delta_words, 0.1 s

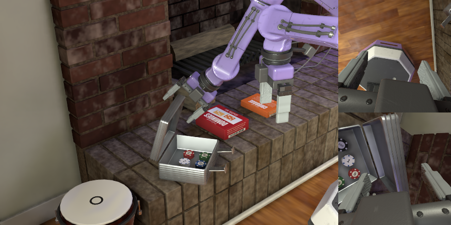R -4 713 1365, -67 71 22, -68 -70 22, 94. L 225 563 1053, 0 100 0, -20 0 98, 94. Camera 933, -2 47 88, 100 5 0

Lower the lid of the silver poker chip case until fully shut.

R left 4 down 12 away 2 L right 0
